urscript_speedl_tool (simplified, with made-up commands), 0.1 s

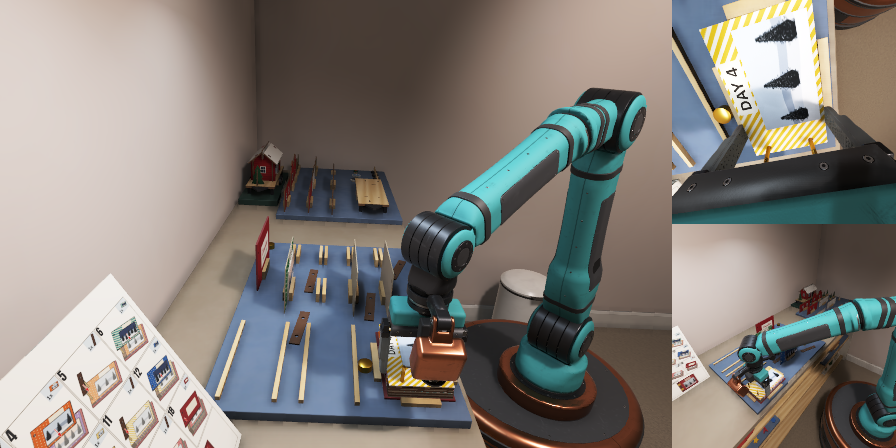R 161 482 560, 0 100 0, 100 0 0, 104. Base. Camera 532, 2 38 92, 100 -5 0

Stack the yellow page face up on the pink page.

speedl(in_tool([0.001, -0.002, -0.003, 0.00, 0.00, 0.00]), a=5)
rq_move(0)
set_base([0.000, 0.000, 0.00])
